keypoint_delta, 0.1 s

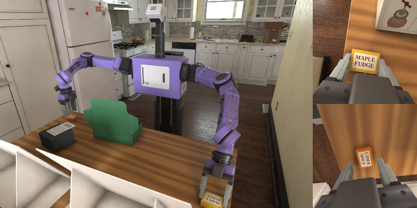R -534 525 1083, 0 100 0, -35 -1 -93, 61. L 183 560 473, -25 84 -49, -88 1 47, 68. Base. Camera 582, -1 41 91, 100 1 0

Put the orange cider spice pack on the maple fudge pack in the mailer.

R500500500 L479493540504500496497500502 B500500500
